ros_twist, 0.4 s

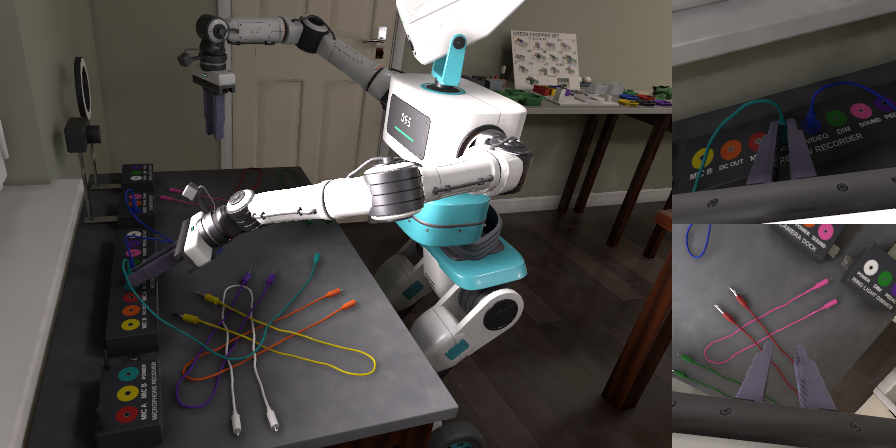R 540 -318 923, 0 0 -100, 43 -90 0, 30. L 738 124 786, 81 -14 -57, -17 -99 0, 11. Base. Camera 668 994 1370, -31 -82 -47, -95 31 9

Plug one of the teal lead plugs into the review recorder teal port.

right_twist: {linear: {x: 0.000, y: 0.000, z: 0.000}, angular: {x: 0.00, y: 0.00, z: 0.00}}
right_gripper: {position: 0.030}
left_twist: {linear: {x: -0.001, y: 0.001, z: 0.019}, angular: {x: 0.00, y: 0.00, z: 0.00}}
left_gripper: {position: 0.000}
cmd_vel: {linear: {x: 0.000, y: 0.000}, angular: {z: 0.000}}
